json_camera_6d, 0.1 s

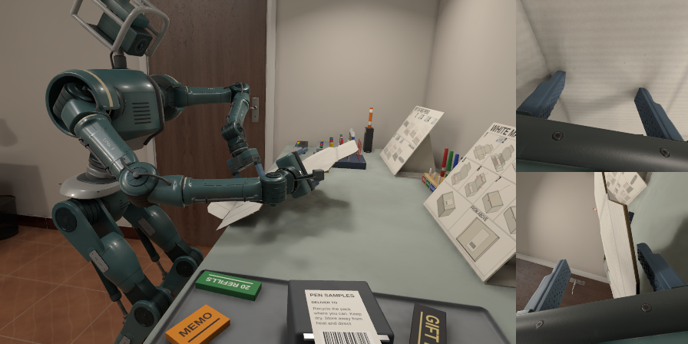R 149 -18 906, 55 -27 79, 44 90 0, 81. L -15 50 1100, 37 92 -11, 75 -36 -55, 85. Base. Camera 1165, 1 -96 -27
{"right": {"position": [0.149, -0.018, 0.906], "rotation": [0.711, -0.344, -0.613, 0.439, 0.898, 0.005], "gripper": 0.081}, "left": {"position": [-0.015, 0.050, 1.100], "rotation": [0.549, -0.122, 0.827, 0.752, -0.361, -0.552], "gripper": 0.085}, "base": [0.000, 0.000, 0.000]}

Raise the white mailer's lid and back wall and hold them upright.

{"right": {"position": [0.144, -0.034, 0.910], "rotation": [0.693, -0.373, -0.617, 0.504, 0.862, 0.046], "gripper": 0.081}, "left": {"position": [-0.013, 0.053, 1.100], "rotation": [0.550, -0.121, 0.826, 0.749, -0.367, -0.552], "gripper": 0.084}, "base": [0.000, 0.000, 0.000]}
